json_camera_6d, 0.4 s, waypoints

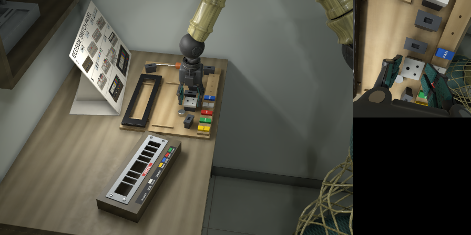R 52 -71 1659, 0 76 65, 98 12 -13, 58. Base. Camera 1868, 0 -76 -65
{"arm": {"position": [0.052, -0.071, 1.659], "rotation": [0.175, -0.643, 0.746, 0.984, 0.115, -0.132], "gripper": 0.058}, "base": [0.000, 0.000, 0.000]}

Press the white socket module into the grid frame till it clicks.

{"arm": {"position": [0.053, -0.071, 1.659], "rotation": [0.175, -0.646, 0.742, 0.984, 0.120, -0.128], "gripper": 0.018}, "base": [0.000, 0.000, 0.000]}
